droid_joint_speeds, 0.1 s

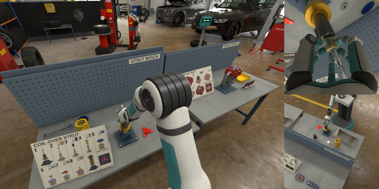R joints -9 26 120 1 -9 -3, 676 101 254, 68 11 -73, 71 15 69, 36, tips 0 -25 145, 26 -8 145, 15 22 145, -15 21 145, -23 -9 145. Torso joints 683. Base. Head -17 37. Camera 26 162 943, 76 -23 -61, -29 -96 0

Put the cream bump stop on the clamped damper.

[-0.01, -0.18, 0.17, 0.03, 0.02, -0.02, 0.64, 0.000, -0.052, 0.005, 0.045, -0.011, 0.003, 0.029, 0.037, 0.005, -0.031, 0.038, 0.005, -0.050, -0.011, 0.005, 0.000, 0.000, 0.000, 0.00, 0.00, 0.00]
